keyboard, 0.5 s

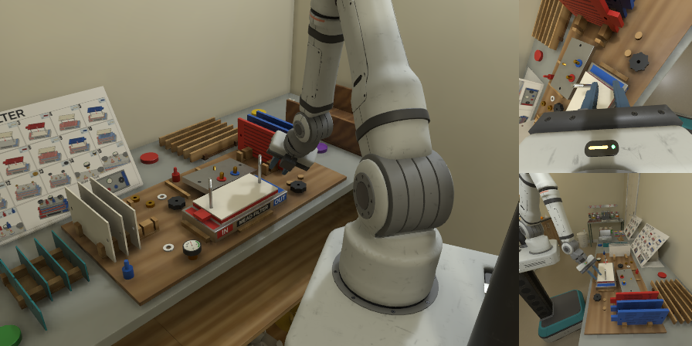R 59 581 1026, -28 79 55, 91 40 -10, 27. Base. Camera 703, 1 50 86, 100 -1 0

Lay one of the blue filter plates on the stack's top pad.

> d12 r21 w66 k8 q9 l17
